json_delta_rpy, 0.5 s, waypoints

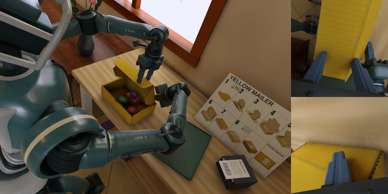R 551 -62 54, -17 63 -76, -11 -77 -62, 0. L 465 -58 234, -13 0 -99, 99 0 -13, 46. Base. Camera -23 -463 773, 56 42 -71, 73 -66 18

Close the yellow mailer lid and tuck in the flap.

{"right": {"position": {"x": -0.6, "y": 0.1, "z": -2.6}, "rotation": {"roll": 0.0, "pitch": 0.8, "yaw": 0.4}}, "left": {"position": {"x": -26.7, "y": 0.4, "z": -49.1}, "rotation": {"roll": 0.0, "pitch": -15.3, "yaw": -0.1}, "grip": 0.27}, "base": {"forward": 0.1, "left": 0.1, "turn_left": 0.0}}
